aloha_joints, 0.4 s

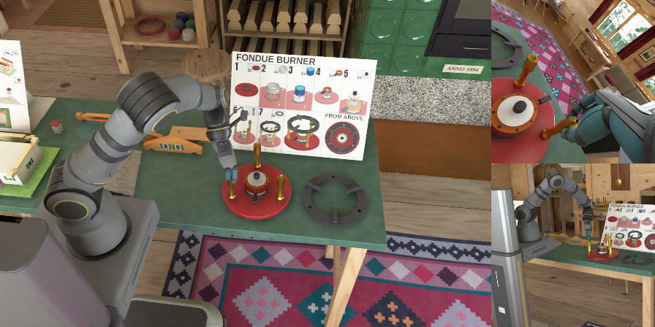R joints 76 41 49 109 124 -83 -20, 285 -260 108, 0 0 -100, -93 -36 0, 7, tips 10 26 104, 16 53 105, 6 38 53. Torso joints 572. Base. Camera -402 -422 936, 66 12 -74, 14 -99 -3
[1.320, 0.711, 0.847, 1.907, 2.165, -1.445, -0.354, 0.09, 0.010, 0.026, 0.104, 0.016, 0.053, 0.105, 0.006, 0.038, 0.053, 0.572, 0.000, 0.000, 0.000]

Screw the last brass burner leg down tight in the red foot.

[1.290, 0.809, 0.769, 1.691, 2.416, -1.576, -0.078, 0.00, 0.020, 0.055, 0.090, 0.018, 0.026, 0.092, 0.006, 0.038, 0.053, 0.572, 0.000, 0.000, 0.000]
